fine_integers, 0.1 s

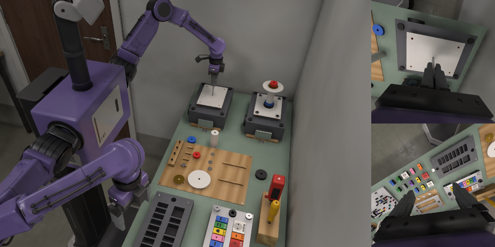R 370 -329 374, 0 0 -100, 29 96 0, 94. L 396 591 191, 0 0 -100, -1 100 0, 8. Base. Camera 628 -732 1092, -21 72 -66, 96 29 1
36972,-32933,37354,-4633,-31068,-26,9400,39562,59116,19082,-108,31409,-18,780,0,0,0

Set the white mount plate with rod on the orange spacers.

36919,-33006,37352,-4634,-31072,-37,9400,39477,59095,19067,-108,31410,-19,2980,-1,-1,2
